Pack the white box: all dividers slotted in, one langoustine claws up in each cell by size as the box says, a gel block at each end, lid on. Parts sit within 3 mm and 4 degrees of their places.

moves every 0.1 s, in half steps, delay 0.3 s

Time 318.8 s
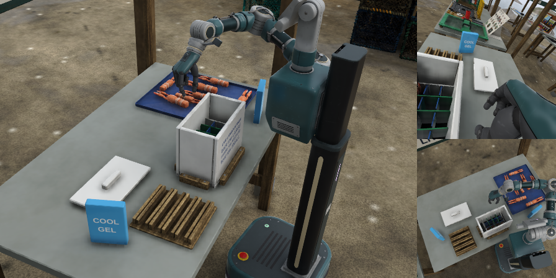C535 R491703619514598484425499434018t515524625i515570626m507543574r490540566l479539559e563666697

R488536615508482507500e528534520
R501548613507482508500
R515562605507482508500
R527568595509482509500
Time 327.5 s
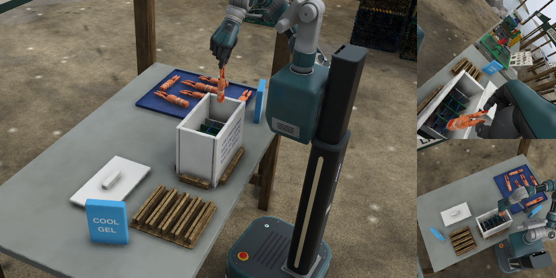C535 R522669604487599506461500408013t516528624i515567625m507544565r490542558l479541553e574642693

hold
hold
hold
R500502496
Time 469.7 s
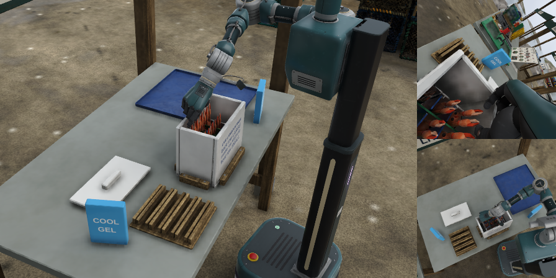C535 R498711577472595512460500408019t515523624i515570625m507545563r490543556l478542551e548642668

Rm499500506r501497504l501498504
Ri500501500m499500504r500498504l501498503
hold
R501498498m500500502r500500502l500500502
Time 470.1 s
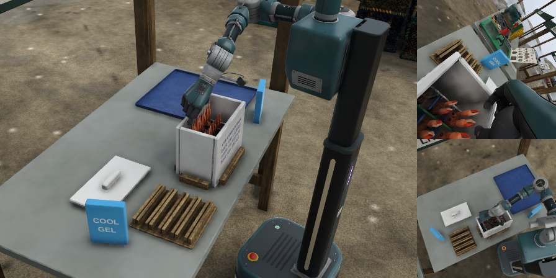C535 R498710577472595512460500408020t515522624i515571626m507543571r490541561l478540555e548641669

R501490498r500500502
R501480498l500500501
R503464499r500501501l500501501
R503454499r500501501
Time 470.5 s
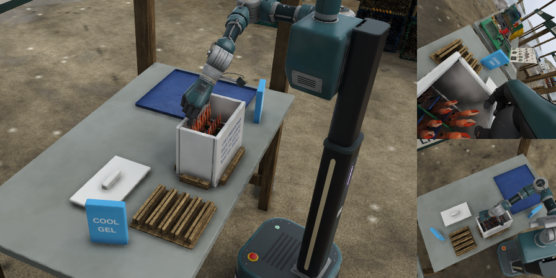C535 R498710577472595512460500408020t515522624i515572626m506543574r490539564l479538558e548641669

R504458497
R502472497
R501486498
hold
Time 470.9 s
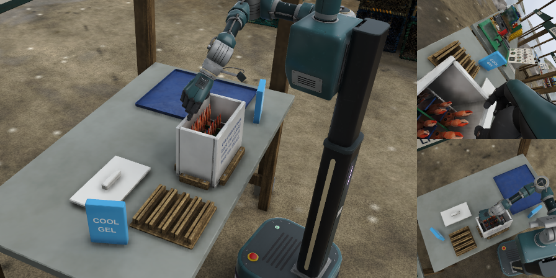C535 R498702578472595512460500408020t515522624i515572626m506543574r490540566l478539559e549636669

hold
hold
Rt500499500i500501500m500500501
Rt500492501i500510501m500501511r500499505l501499501
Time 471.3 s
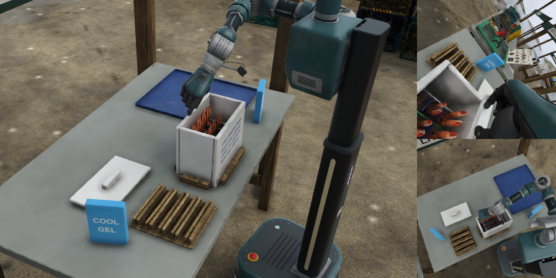C535 R498700578472595512460500409020t515522624i515572626m506543574r490540566l478539559e549634669

Rt500480502i501520502m499510532r499501525l502497513
Rt500472500i503525500m497538547r496527550l499509538
Rt500475497i503520497m498559536r497558548l493541546
Ri504513497m499551516r499557526l492564527
Rr501539504l493551504
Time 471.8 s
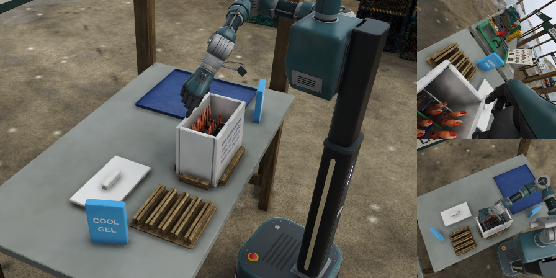C535 R498700578472595512460500409056t515503626i517593627m505555609r489543596l480536578e549634669

Rm500509499r501517498l500522495
Rt500499500r500508499l500509495
hold
Rl499506497
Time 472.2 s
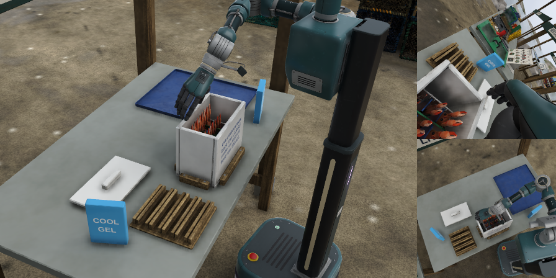C535 R498700577472595512460500409096t515488623i521605625m504606625r488605622l472598606e549634669

B498502500
B493509499
B485519497
B476530494
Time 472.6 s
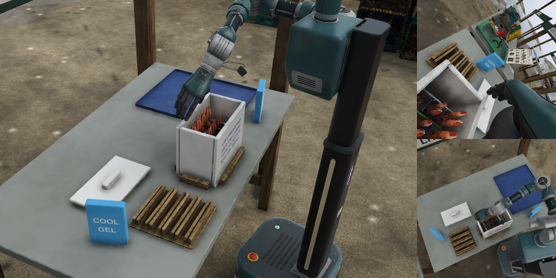C535 R498700577472595512460500409096t515488623i521605625m504606625r488607622l472604603e549634669

B468540493
B463547492
B459552492
B458553491
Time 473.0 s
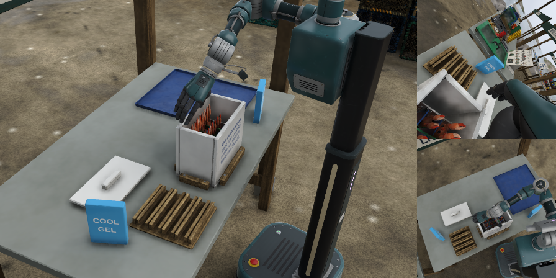C535 R499700566472595512458500409096t515488623i521605625m504606625r488607622l471604602e550634656

B457554490
B459552490
B462548492
B467541493
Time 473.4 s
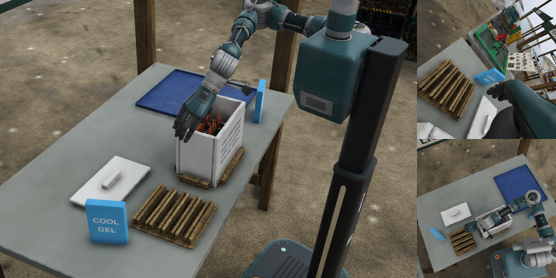C535 R500700541472595513456500410096t515488623i521605625m504606625r488607622l471604602e554634631

B473533494
B481524495
B489514498
hold
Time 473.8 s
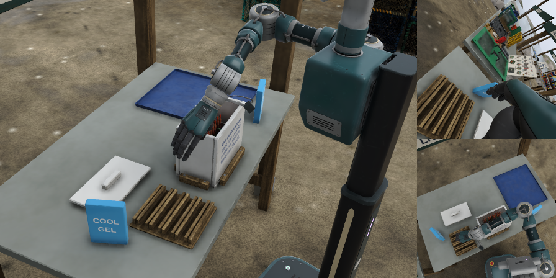C535 R500700521473595514454500411096t515488623i521605624m504606625r488607622l471604602e556634610

hold
hold
hold
hold
